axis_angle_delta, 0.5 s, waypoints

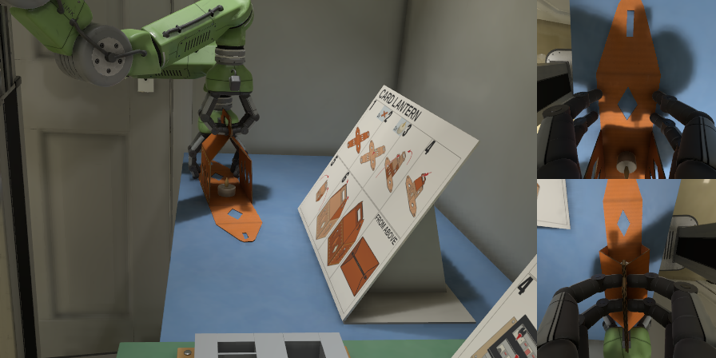R 350 -24 136, 0 0 -100, -100 1 0, 0, tips 18 -9 128, 18 7 126, -18 7 127, -18 -9 128. L 353 116 16, 0 0 -100, 100 0 0, 69, tips 18 43 146, 18 -41 146, -18 -51 146, -18 44 145. Base. Camera 144 -1179 436, 24 92 -31, 97 -23 6

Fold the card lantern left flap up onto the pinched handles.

right position: 0.2 0.0 -0.8; rotation: -0.73 0.68 -0.09 0.3; gripper: 0.0; thumb: 0.0 0.3 -0.2; index: 0.0 -0.6 -0.3; middle: 0.0 -0.7 -0.3; ring: 0.0 0.9 -0.4
left position: 0.0 4.1 1.0; gripper: 6.4; thumb: 0.0 -0.5 -0.8; index: 0.0 0.3 -0.8; middle: 0.0 1.3 -0.8; ring: 0.0 -0.6 -0.8
base: 0.0 0.0 0.0
